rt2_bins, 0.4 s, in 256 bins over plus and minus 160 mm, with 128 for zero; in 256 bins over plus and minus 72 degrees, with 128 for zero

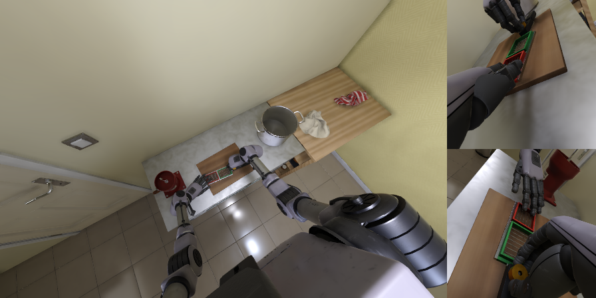R 374 -218 48, -1 0 -100, 32 95 0, 17, tips 14 32 124, 22 64 125, 5 63 125, -11 40 60, -27 38 55. L 373 45 -8, 7 -14 -99, -38 91 -15, 29, tips 55 -104 74, 30 -143 97, 5 -153 102, -20 -144 97, -44 -120 89. Base. Head -32 69. Camera 208 -30 1006, 31 -19 -93, -53 -85 0

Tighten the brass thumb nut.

0 129 130 128 128 128 48 250 128 128 128 128 128 128 128 128 128 128 129 126 128 129 126 128 128 128 128 128 128 218 128 128 128 128 128 128 128 128 129 128 128 128 128 128 128 128 128 128 128 128
